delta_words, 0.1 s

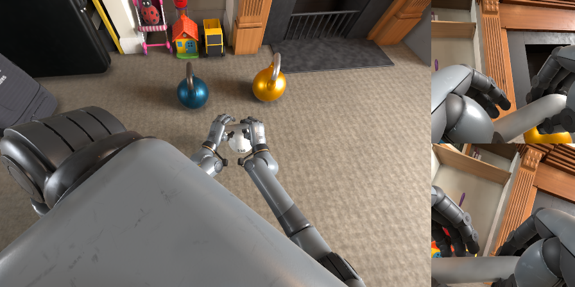R 123 630 424, -34 55 77, 15 -77 62, 6, tips 12 27 123, 24 51 123, 6 48 121, -13 49 121. L 71 639 415, 64 52 57, 7 70 -71, 43, tips 17 -17 123, 26 -76 125, 6 -77 125, -15 -77 121. Camera 902, 0 89 46, 100 0 0

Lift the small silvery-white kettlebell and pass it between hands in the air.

R up 4 near 1 tipaway 0 close 6t508527491i499488494m500500500r500500500 L right 5 down 4 away 5 tipaway 0 close 8t500496500i499505500m500505500r500505500
